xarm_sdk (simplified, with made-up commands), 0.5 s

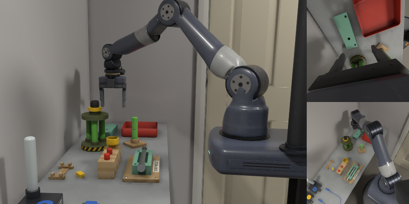R 576 -275 151, -1 1 -100, -100 -3 1, 82. Base. Camera 234 1063 402, 12 -98 -17, -99 -13 1
arm.set_servo_cartesian([575.9, -275.4, 150.7, 179.5, 0.4, -88.2])
arm.set_gripper_position(634)
base.move(0.0, 0.0, 0.0)

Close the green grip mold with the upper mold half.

arm.set_servo_cartesian([611.2, -308.2, 82.1, 179.6, 0.0, -88.5])
base.move(0.0, 0.2, 0.0)
